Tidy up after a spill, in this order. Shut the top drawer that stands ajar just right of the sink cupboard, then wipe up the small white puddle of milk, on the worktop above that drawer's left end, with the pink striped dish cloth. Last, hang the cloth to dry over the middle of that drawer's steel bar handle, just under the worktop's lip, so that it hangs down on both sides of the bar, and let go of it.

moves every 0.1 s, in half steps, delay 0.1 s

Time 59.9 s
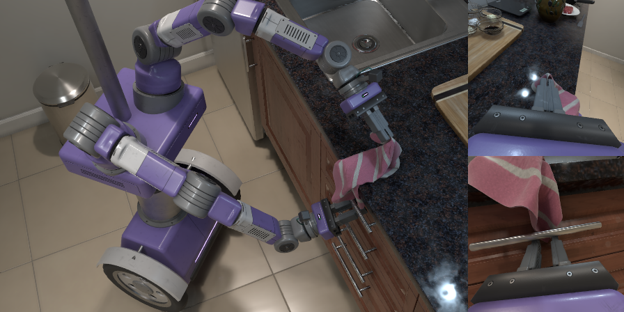C553 R553842459592463514515500401015e447810455 L565791472548553430417500444002e471738540

R502500502500502498495
hold
hold
hold
hold
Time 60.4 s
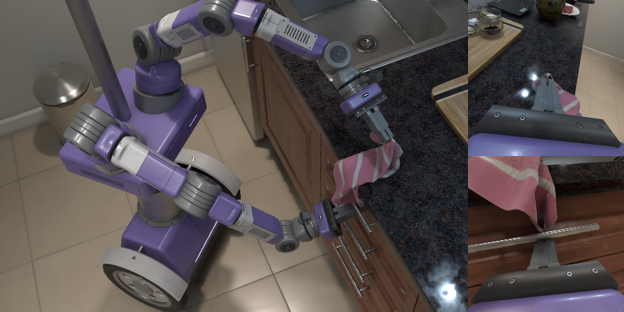C553 R553841458592462512513500401002e447810455 L565791472548553430417500444002e471738540

hold
hold
R496516500 L482504491502496502500
R490534500 L459508481504490504500
R484544498500500502500 L443510474504488504500
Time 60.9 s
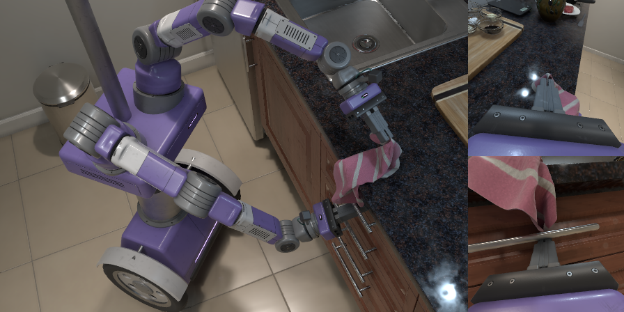C553 R553844459592462512513500401002e446813456 L563792471549554432419500442002e467736539

R482544499500498504500 L441512474504488504500
R484540498500498508500 L449516477504492502500
R486536498498498512500 L462516483504496502500
R488528498496496514500e500482488 L470514487502498502500
R488524500496494516500 L476514489
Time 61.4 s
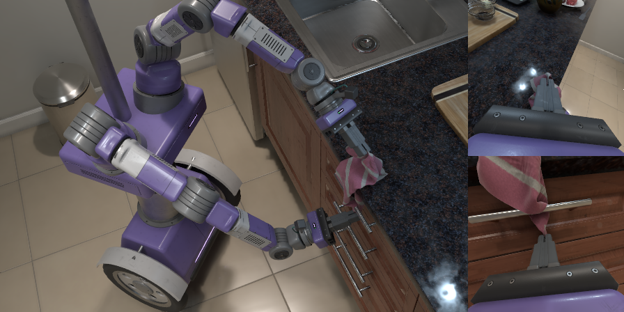C553 R549853458594467514514500401002e445817455 L550795465552558437423500436002e460731537

R490522502496496516500 L476516489
R490522498496496516500 L478516491
R490520500496496516500 L478516491
R488520500496496516500 L478516491
R488522500496496516500 L478516489
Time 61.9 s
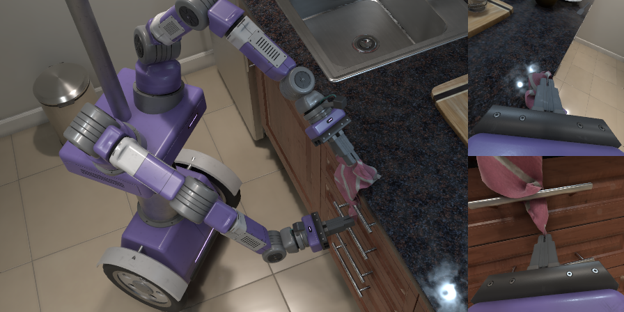C553 R546860458597482518519499402002e445810451 L544799462553558438424500436002e459730538

R488522498496494516500 L478516489
R490520500496494516500 L476516489500498500500
R488522500497496518500 L476518491
R488524500496496516500 L476520489
R488530500496496514500 L476522489500498502500
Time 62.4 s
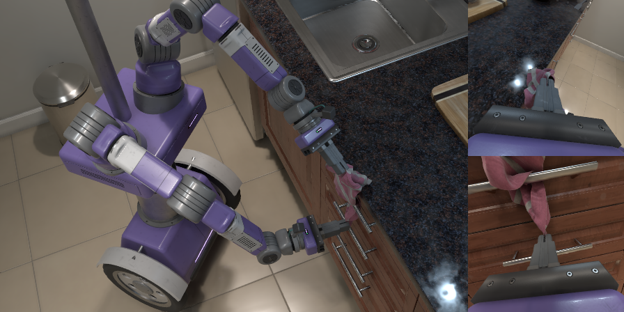C553 R543865458597498523523500403002e444804449 L537804459553558438424500435002e455730534

R490538498498498512500 L472528485502494502500
R494544498 L468536483504492502500
R496550500500498502500 L468540483504490502500
R498550500 L472540487502488502500
R498546498 L474536489502490502500
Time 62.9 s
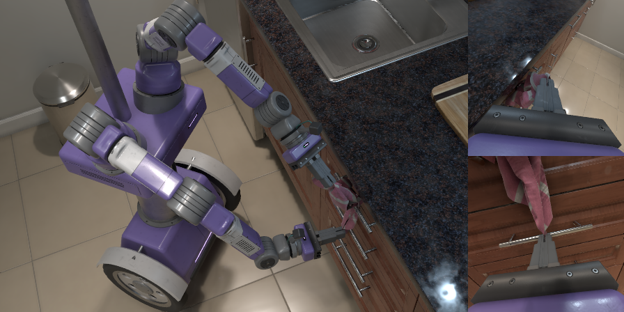C553 R540876458597506525525500403002e444810450 L529812455555560442428500431002e446733523

R496538498500502500540 L476530489502492502500
R498522500500500500540 L488518492502494502500
R500506500500500500540 L496506498
R500500500498500500540
R500500500500500502540
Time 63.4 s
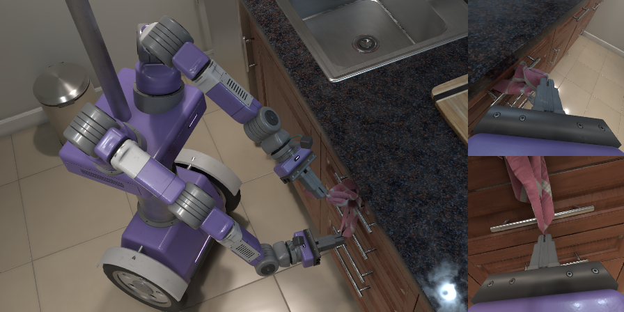C553 R540884458597506525525500403002e442819453 L525818453558562447433500426002e439737516

R500500500500500502529
hold
hold
hold
hold
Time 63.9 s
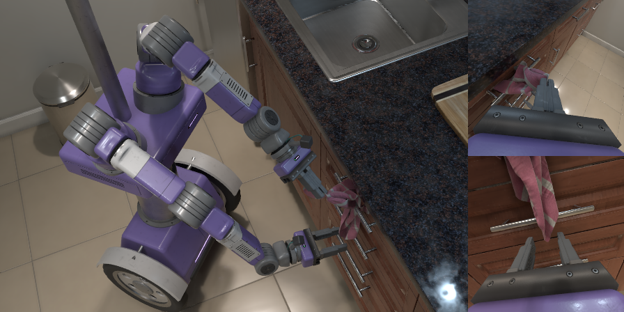C553 R540884458597507525525500403045e442818453 L525818453558562447433500426002e439737516

hold
hold
R482498487500500498540 L492516494
R459496471500500500540e491480472 L482532491
R439492454500500500540e483466458 L478540489
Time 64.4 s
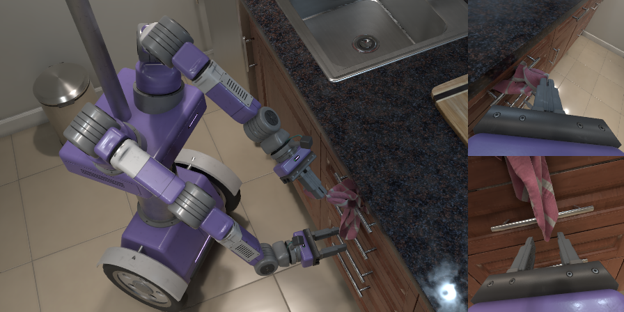C553 R537884456597507525525500403045e441816450 L523821452558562447432500426002e437740513

R426486444500498500540 L480540491
R426472440500494502529 L482542495
R436454438498492506500 L484544492
R450438441496488508500 L490550496
R460426445496484508500 L496554498
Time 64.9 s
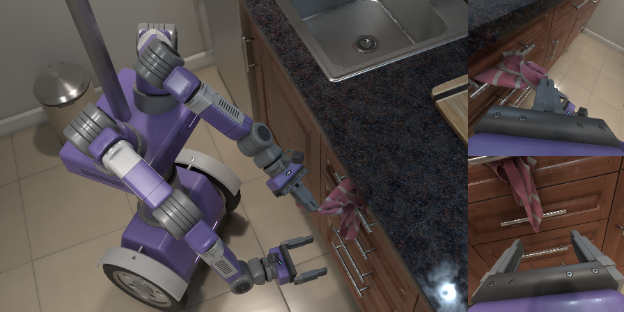C553 R520878442596509528528500404094e435804438 L519831450558562447433500426002e432747506

R466420445496484508500e483416478 L502558500
R468420445496484510500e488420488 L506560502e493562470
R468420447496484510500 L510560504e497564474
R468420447496484508500 L514556506e507556482
R471420449496484508500 L520550507e516548488
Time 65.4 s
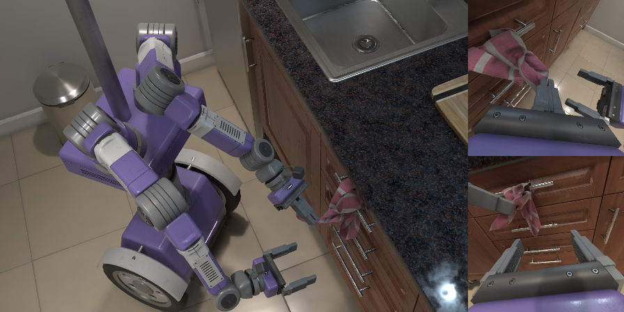C553 R510857427589519541541500409094e430782433 L519847450558562447432500426002e431762499

R473428453496484508500 L524548509e522546491
R477444465498488506500 L526544511e526542495
R483462474498492504500 L530538511e528536499
R494480486 L528532509e526530501
L524528509500500500540e524528501
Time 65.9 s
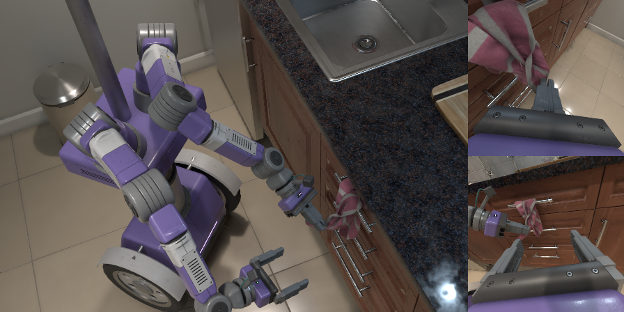C553 R503839416583525550552500415094e426772431 L526859453558562447433500426002e437774497

R500500500500500500500 L514516506500500500540
L504506502500500500540
L500500500500500500540
L500500500500500500536
hold
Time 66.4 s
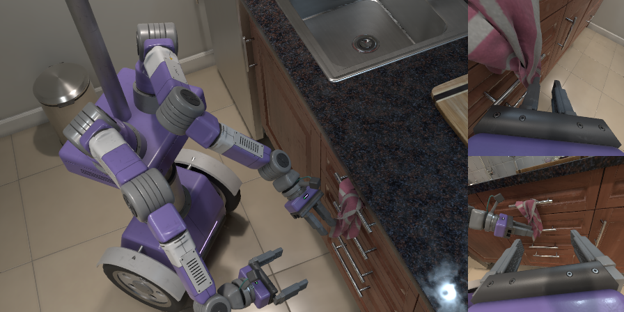C553 R503839416582526551553500415094e426772431 L530863454558562447432500426041e440778497

hold
hold
hold
hold
hold
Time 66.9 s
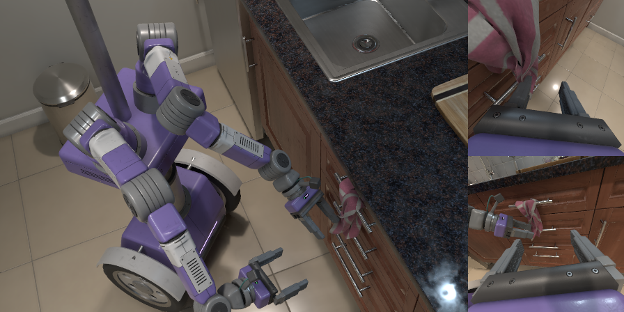C553 R503839416582526551553500415094e426772431 L530863454558562447432500426055e440778497

L488486508500500500539
L474470517
L461454525
L451446531
L445440536
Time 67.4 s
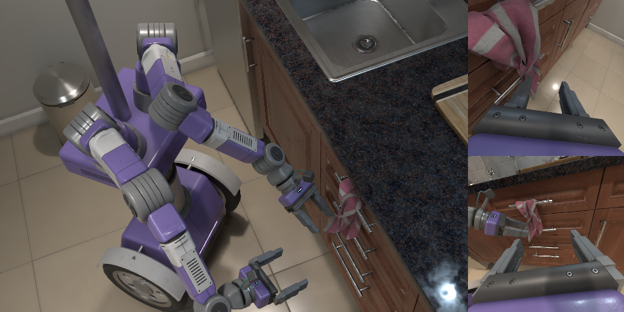C553 R503839416582526551553500415094e426772431 L524857458558562447432500426056e435772497

L445438536
L447440534e446440518
L453446531e451448519
L465460525e464458517
L476472517e476470513
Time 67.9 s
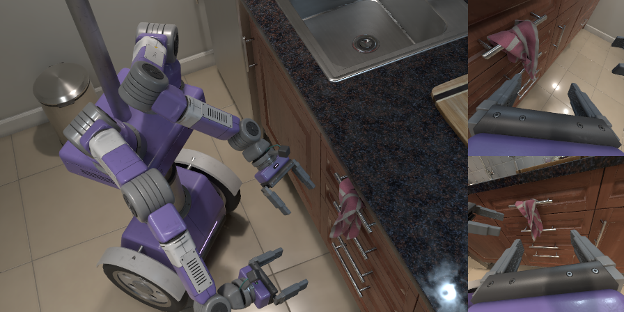C553 R503839416582526551553500415094e426772431 L510841467558562447432500426094e420755501

L488486508e488486506
Le496496502
hold
hold
hold
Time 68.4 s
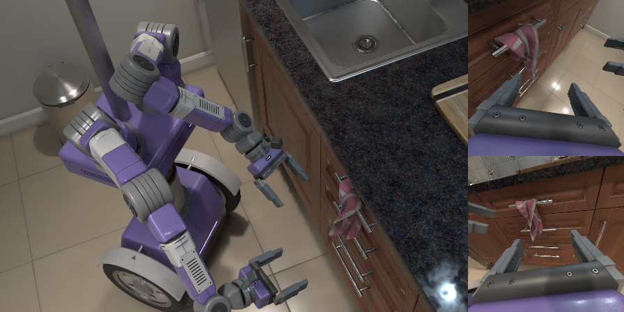C553 R503839416582526551553500415094e426772431 L507838469558562447432500426094e417751502

hold
hold
hold
hold
hold
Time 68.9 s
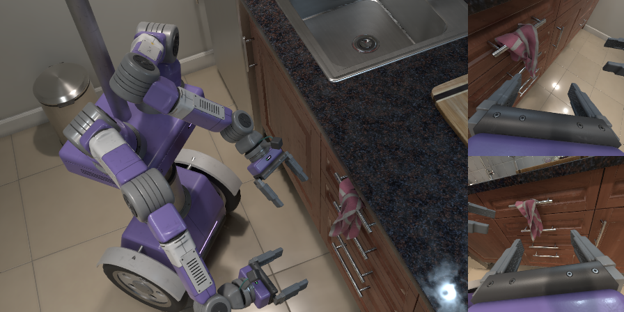C553 R503839416582526551553500415094e426772431 L507838469558562447432500426094e417751502

hold
hold
hold
hold
hold
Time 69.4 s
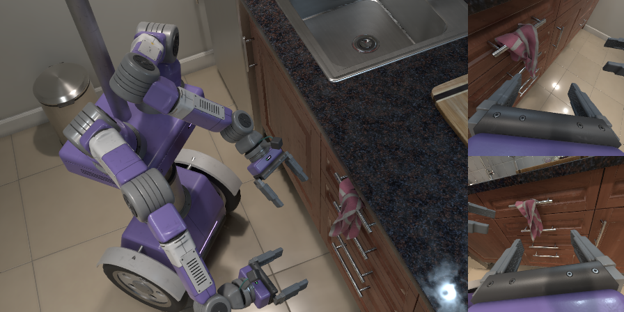C553 R503839416582526551553500415094e426772431 L507838469558562447432500426094e417751502

hold
hold
hold
hold
hold
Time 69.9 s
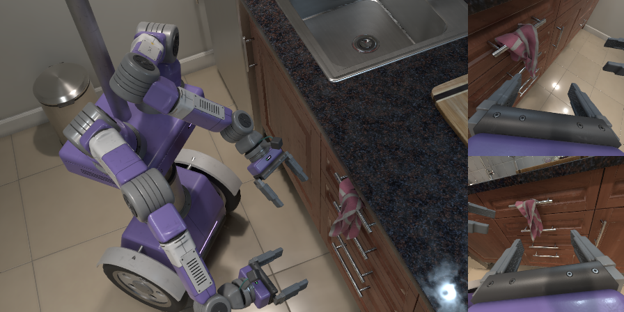C553 R503839416582526551553500415094e426772431 L507838469558562447432500426094e417751502

hold
hold
hold
hold
hold
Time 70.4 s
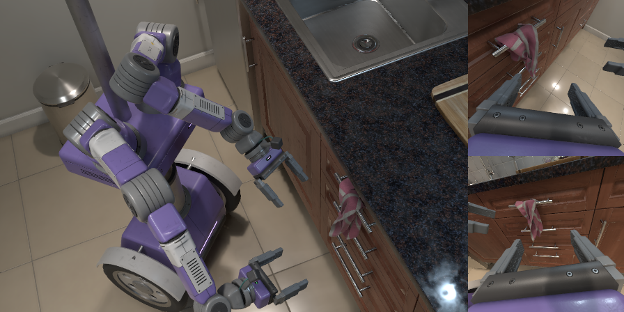C553 R503839416582526551553500415094e426772431 L507838469558562447432500426094e417751502

done
